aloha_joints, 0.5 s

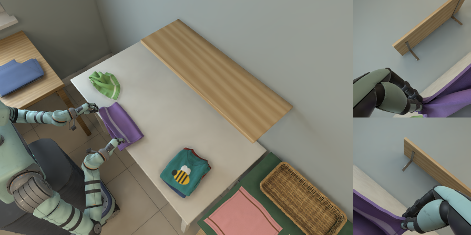R joints 14 38 -43 129 -17 -67 92, 454 -124 92, 65 17 -74, 75 0 66, 0, tips 12 31 106, 18 41 105, 3 41 106. L joints 6 34 -36 126 -29 -52 88, 458 142 79, 70 -18 -69, -70 0 -71, 0, tips 11 -32 106, 18 -40 105, 4 -40 106. Torso joints 230. Base. Camera 315 -739 1276, 33 39 -86, 77 -64 0
[0.102, 0.596, -0.632, 2.191, -0.509, -0.902, 1.531, 0.00, 0.011, -0.032, 0.106, 0.018, -0.040, 0.105, 0.004, -0.040, 0.106, 0.243, 0.659, -0.752, 2.259, -0.299, -1.168, 1.602, 0.00, 0.012, 0.031, 0.106, 0.018, 0.041, 0.105, 0.003, 0.041, 0.106, 0.230, 0.000, 0.000, 0.000]

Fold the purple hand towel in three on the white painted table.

[-0.003, 0.502, -0.644, 1.955, -1.304, -0.700, 2.051, 0.00, 0.014, -0.054, 0.098, 0.016, -0.028, 0.099, 0.004, -0.033, 0.102, 0.323, 0.612, -0.718, 2.269, -0.091, -1.295, 1.524, 0.00, 0.014, 0.054, 0.097, 0.016, 0.028, 0.100, 0.004, 0.034, 0.102, 0.230, 0.000, 0.000, 0.000]
